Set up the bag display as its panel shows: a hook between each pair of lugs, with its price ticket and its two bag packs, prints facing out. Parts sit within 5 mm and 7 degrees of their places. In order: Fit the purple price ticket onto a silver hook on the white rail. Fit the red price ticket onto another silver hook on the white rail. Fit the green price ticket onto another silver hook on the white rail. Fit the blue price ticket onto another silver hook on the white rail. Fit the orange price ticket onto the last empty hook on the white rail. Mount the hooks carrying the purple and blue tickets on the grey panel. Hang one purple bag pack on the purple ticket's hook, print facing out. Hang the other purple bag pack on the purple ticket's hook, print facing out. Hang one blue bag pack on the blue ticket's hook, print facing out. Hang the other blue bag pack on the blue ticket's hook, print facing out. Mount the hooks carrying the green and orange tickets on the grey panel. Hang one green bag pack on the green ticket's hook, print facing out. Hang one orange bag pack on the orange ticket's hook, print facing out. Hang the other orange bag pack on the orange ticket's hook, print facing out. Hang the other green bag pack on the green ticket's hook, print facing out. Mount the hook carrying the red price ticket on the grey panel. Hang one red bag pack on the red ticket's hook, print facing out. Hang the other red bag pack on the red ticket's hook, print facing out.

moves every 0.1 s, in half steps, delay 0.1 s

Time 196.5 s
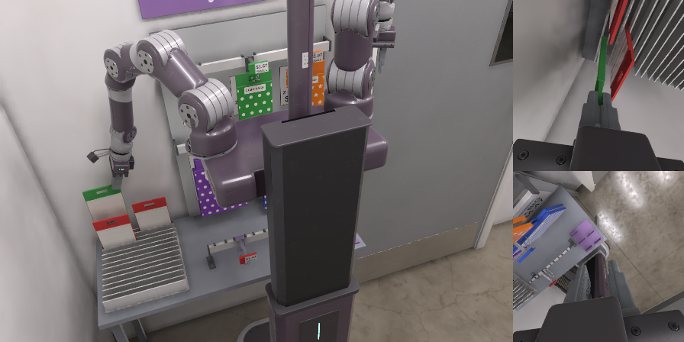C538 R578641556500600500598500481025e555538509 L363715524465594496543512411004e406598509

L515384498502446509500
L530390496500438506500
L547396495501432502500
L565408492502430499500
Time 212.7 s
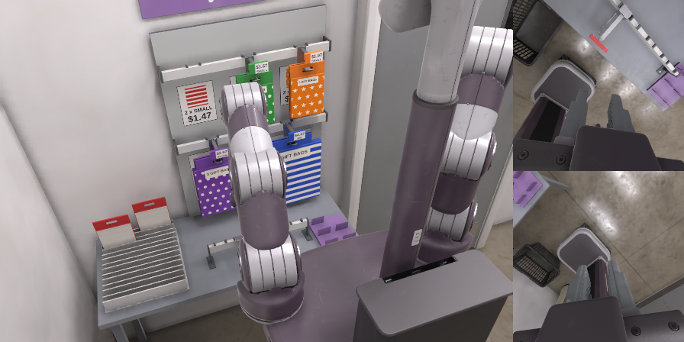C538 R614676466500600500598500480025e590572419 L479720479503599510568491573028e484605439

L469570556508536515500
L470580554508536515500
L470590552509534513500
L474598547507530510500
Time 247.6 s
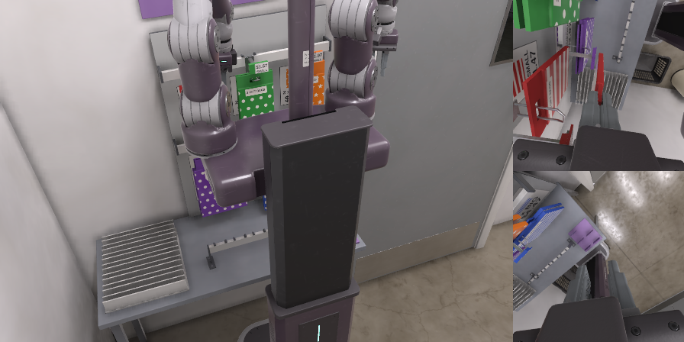C538 R579643554500600500598500480025e555540507 L461641532491600501529504404004e461537479

L483500543
L482504547
L483506545500498500500
L484506541
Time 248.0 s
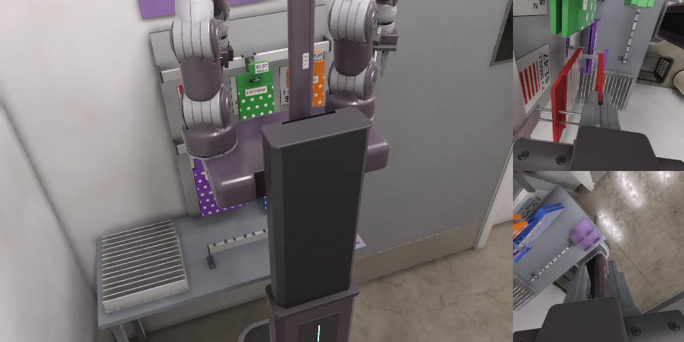C538 R579643554500600500598500480025e555541506 L457641542491600501530503405004e461540488

L486506533
L490508520
L496510507
L498506499
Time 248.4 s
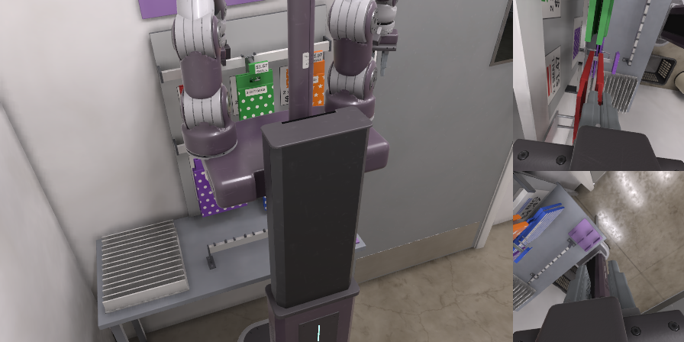C538 R579643554500600500598500480025e555541506 L455643547491600501530503405004e460541493

hold
hold
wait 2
L499498496
hold
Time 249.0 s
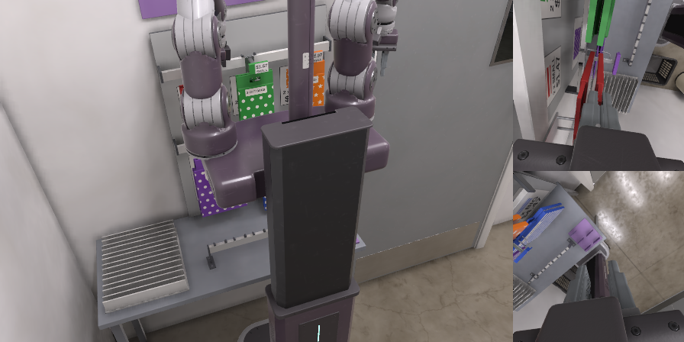C538 R579643554500600500598500480025e555541506 L455644547491600501530504405004e460542493

hold
hold
R499498498500500500540 L499500498500500500510
R499498498500500500540 L499500498500500500506
R499498498500500500540
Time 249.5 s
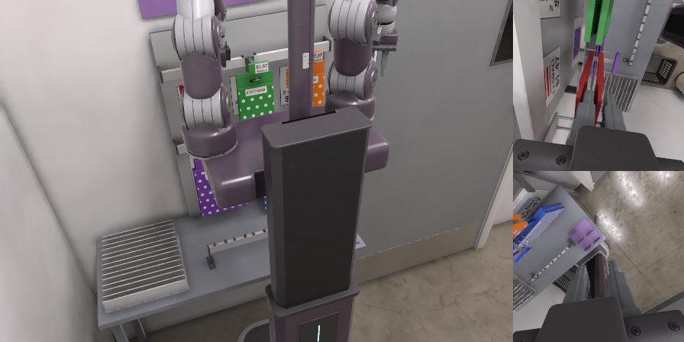C538 R579643554500600500598500480042e555541506 L455644547491600501530504405013e460542493

R501498498500500500513
hold
hold
L501492498
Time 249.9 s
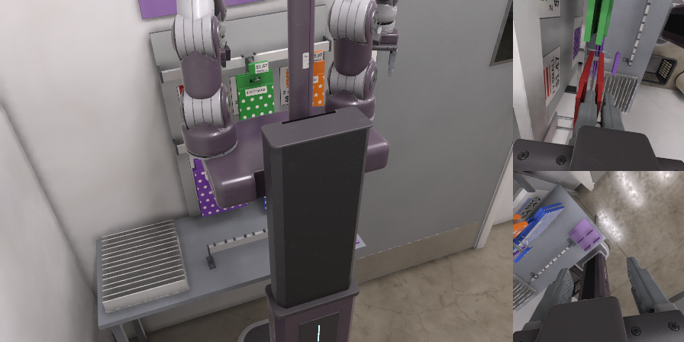C538 R579643554500600500598500480070e555541506 L455644547491600501530504405010e460542493

L499482498
L498476499
L497474503
L495478509502498501500
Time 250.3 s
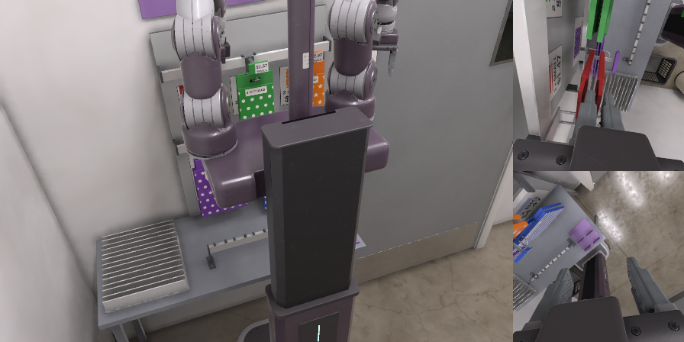C538 R579643554500600500598500480070e555541506 L455640547491600501530504405010e460541491

L494486515502496501500
L494494513502496501527
R498500499
L499500502500500500500
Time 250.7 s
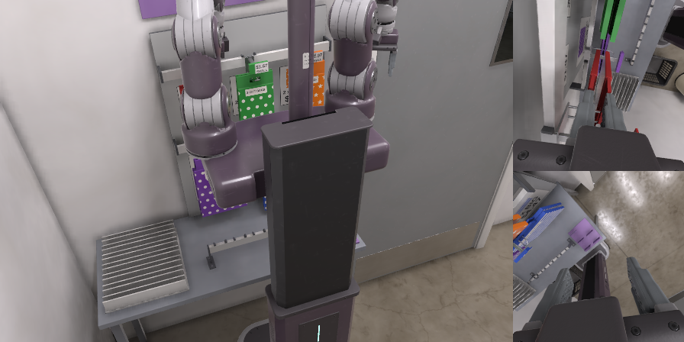C538 R579643554500600500598500480070e555541506 L454638550491600502532505405030e460541492

hold
L499504498
L499514496
L499522498
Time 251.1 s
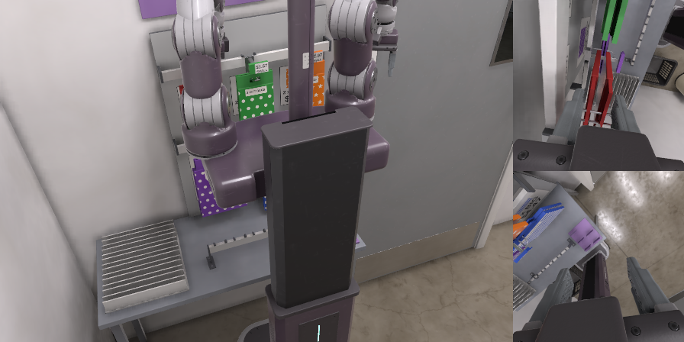C538 R579643554500600500598500480070e555541506 L454639550491600502532505405037e460541493

L498524499
L498518501
hold
hold
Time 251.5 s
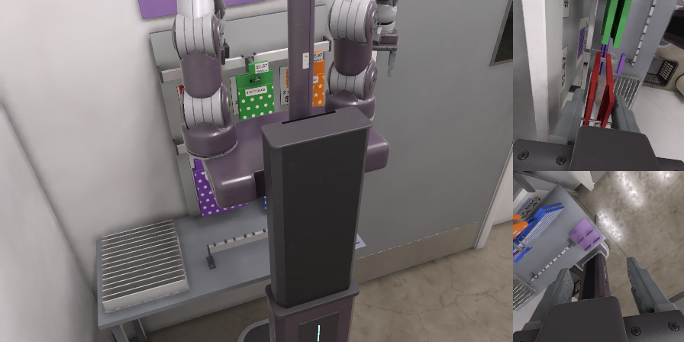C538 R579643554500600500598500480070e555541506 L454643551491600502532504405037e460542496

L501498498500500500479
hold
L499498498
hold
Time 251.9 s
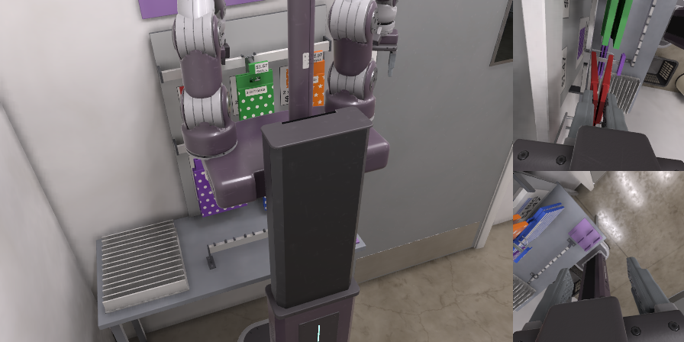C538 R579643554500600500598500480070e555541506 L454643551490600501532504405016e460542496

L499496498500500500512
L504486499
L508474500
L514466496
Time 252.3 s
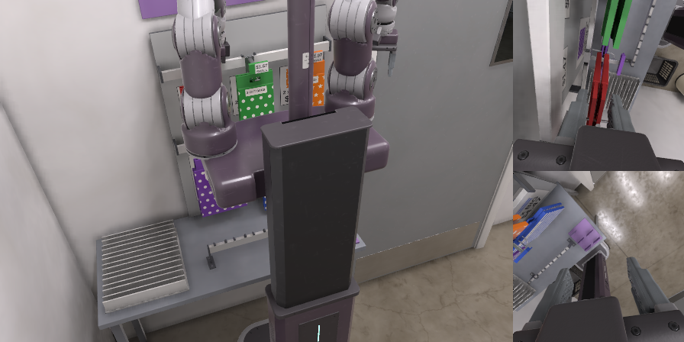C538 R579643554500600500598500480070e555541506 L455640551490600501532504405028e460542494

L517466486
L520476466
L522488446
L528494425
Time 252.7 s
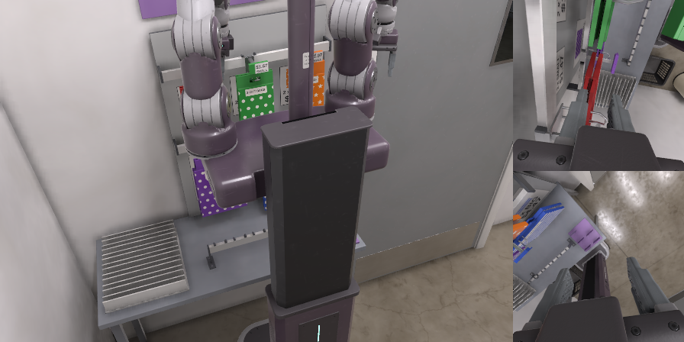C538 R579643554500600500598500480070e555541506 L459636545490600502532505405028e461539487

L532496411
L533496408
L532498413499498498540
L525504435500488494540
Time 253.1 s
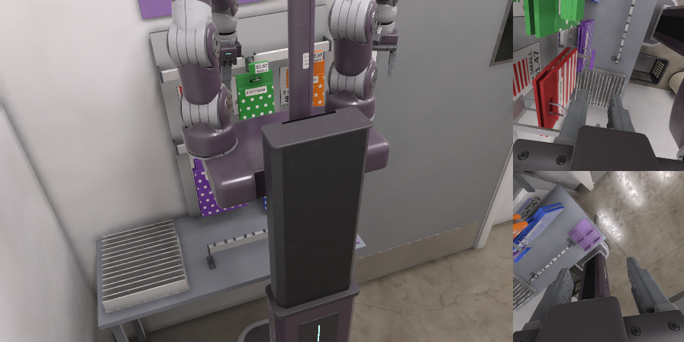C538 R579643554500600500598500480070e555541506 L466635527490600502532505406042e461537471

L517510455499478489528
L512514472498470487500
L509516484497470489500e501496502
L505512491498478491500e502496507
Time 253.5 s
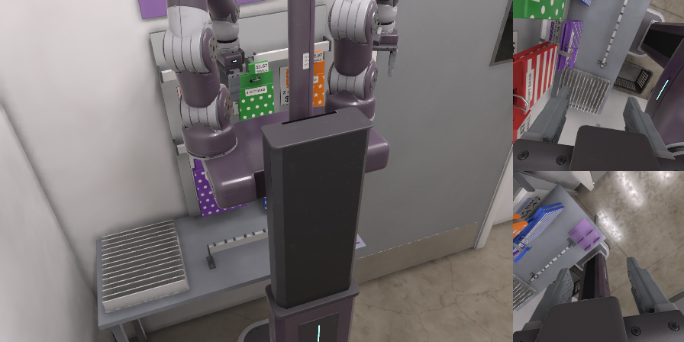C538 R579643554500600500598500480070e555541506 L469638520497600501550502413070e460537467

L502508492498486493500
hold
hold
hold
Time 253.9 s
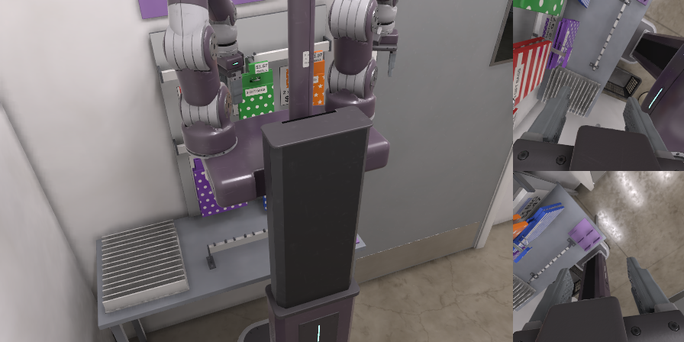C538 R579643554500600500598500480070e555541507 L470639519500600499555499417070e460536467

hold
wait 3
R498498499 L499500502
hold
hold
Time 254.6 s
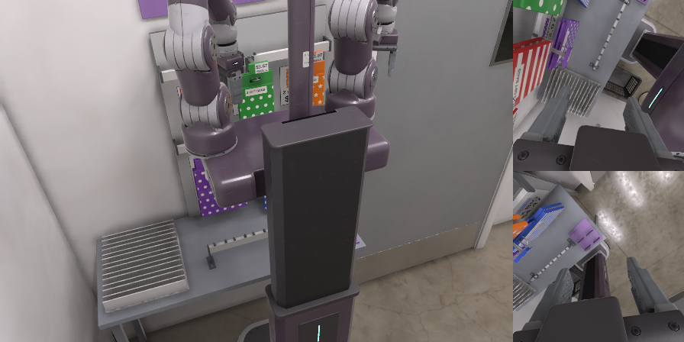C538 R579643554500600500598500480070e555541507 L470639519500600499555499417070e460536467

hold
B496500500
B485500500
B471499500
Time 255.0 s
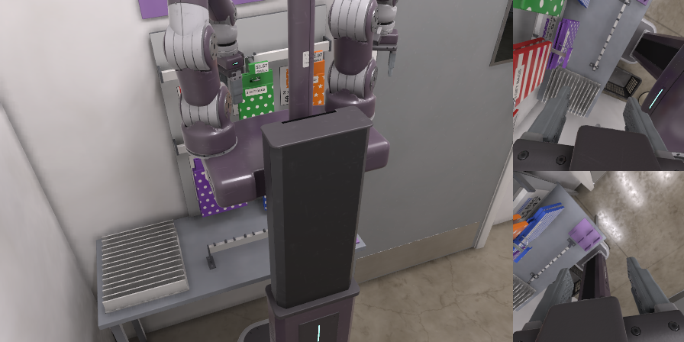C538 R579643554500600500598500480070e556541504 L470639519500600499555499417070e461536465

R503496488 B457498501
B448498501
B444498500
B447498500
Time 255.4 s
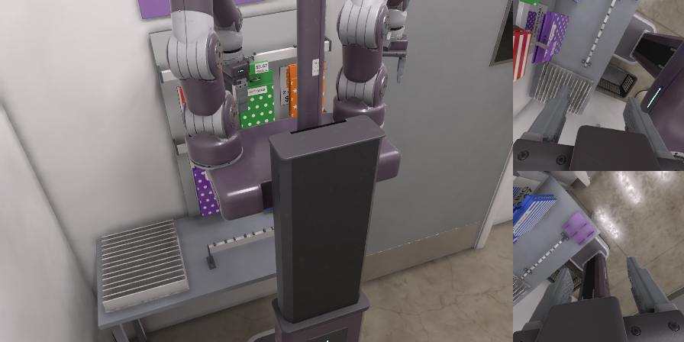C538 R586643536500600500598500480070e563541485 L476639501500600500555499417070e468536445

B454499501
B467499501
B482499500
hold
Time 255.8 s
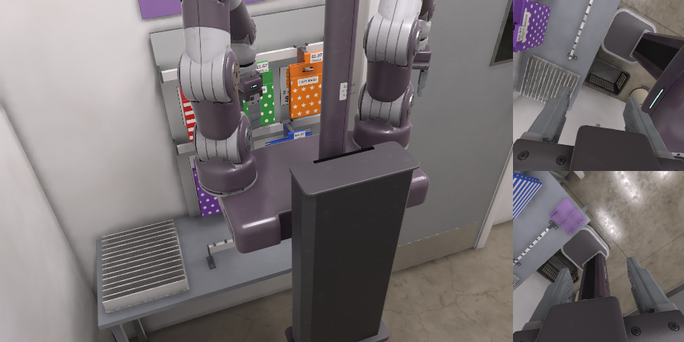C538 R592642518500600500598500480070e568541472 L483638483500600500555500417070e473536433

hold
hold
hold
hold
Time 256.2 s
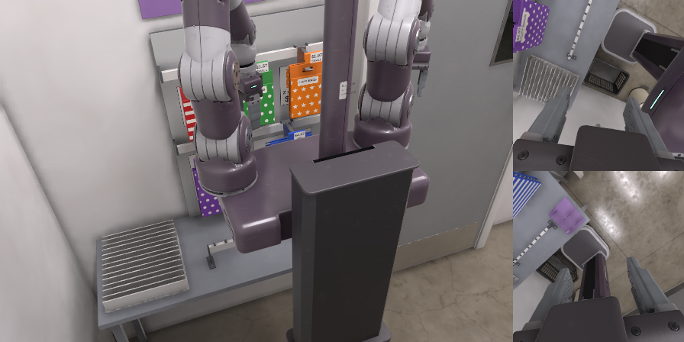C538 R592643520500600499598500480070e568541472 L482639485500600499555499417070e473536432

hold
hold
hold
L497500503
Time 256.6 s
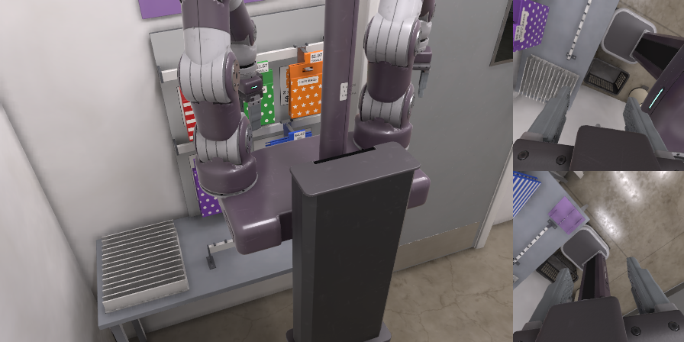C538 R592643519500600500598500480070e568541472 L483639484500600500555500417070e473536432

hold
hold
hold
hold
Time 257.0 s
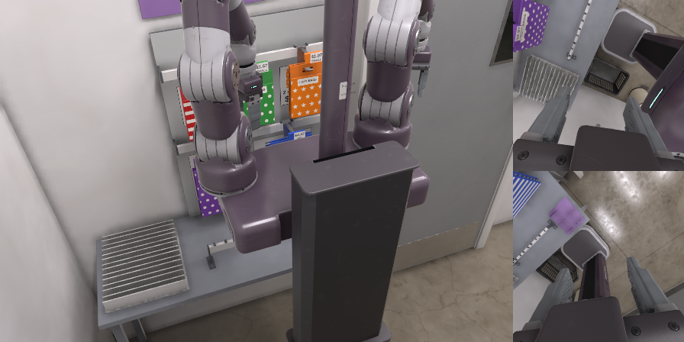C538 R592643519500600500598500480070e568541472 L482639484500600499555499417070e473536432

hold
hold
hold
hold
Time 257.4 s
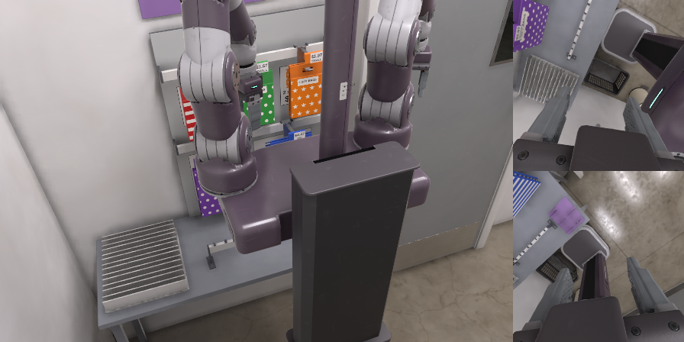C538 R592643519500600500598500480070e568541472 L482639484500600499555499417070e473536432

hold
hold
hold
hold
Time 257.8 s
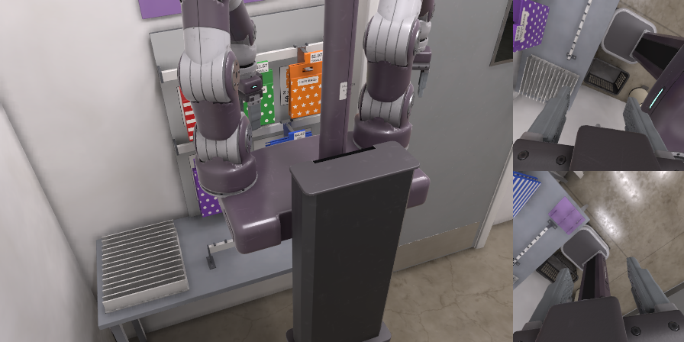C538 R592643519500600500598500480070e568541472 L482639484500600499555499417070e473536432

hold
hold
hold
hold
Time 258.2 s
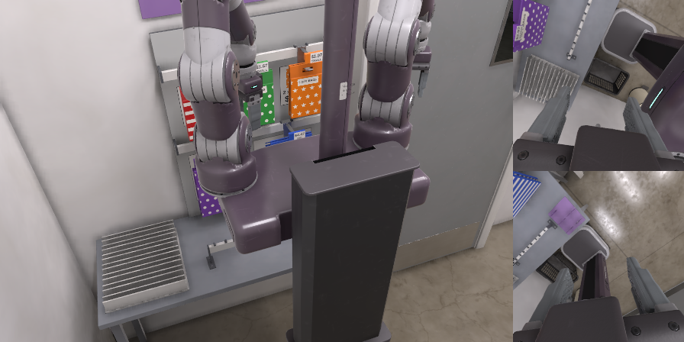C538 R592643519500600500598500480070e568541472 L482639484500600499555499417070e473536432

done
